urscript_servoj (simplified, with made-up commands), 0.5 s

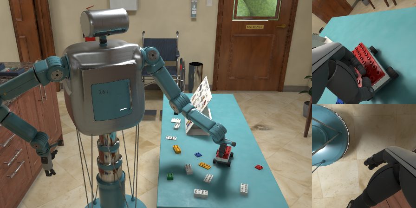R joints -14 74 -61 118 -138 46 -96, -3 -303 767, -73 41 -55, 45 -33 -83, 96, tips 15 -12 123, 21 106 124, 4 106 125. L joints 23 26 -3 62 -7 -101 119, 371 517 781, -1 0 -100, 63 -77 0, 2, tips 18 -34 107, 18 -58 108, 7 -44 74. Torso joints 389. Base. Camera 1469 -447 1707, -82 42 -40, 46 89 0
right: servoj([-0.2453, 1.2904, -1.0720, 2.0512, -2.4117, 0.7979, -1.6736])
right: rq_move(0)
right: set_thumb([0.015, -0.012, 0.123])
right: set_index([0.021, 0.106, 0.124])
right: set_middle([0.004, 0.106, 0.125])
left: servoj([0.3970, 0.4488, -0.0524, 1.0790, -0.1146, -1.7615, 2.0728])
left: rq_move(250)
left: set_thumb([0.018, -0.034, 0.107])
left: set_index([0.018, -0.058, 0.108])
left: set_middle([0.007, -0.044, 0.074])
set_torso([0.389])
set_base([0.000, 0.000, 0.0000])

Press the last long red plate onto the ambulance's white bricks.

right: servoj([-0.2418, 1.2879, -1.0705, 2.0574, -2.4121, 0.8101, -1.6692])
left: servoj([0.4365, 0.4250, -0.0658, 0.9370, -0.1300, -1.6588, 2.0932])
left: rq_move(255)
left: set_thumb([0.018, -0.043, 0.102])
left: set_index([0.020, -0.048, 0.103])
left: set_middle([0.007, -0.044, 0.071])
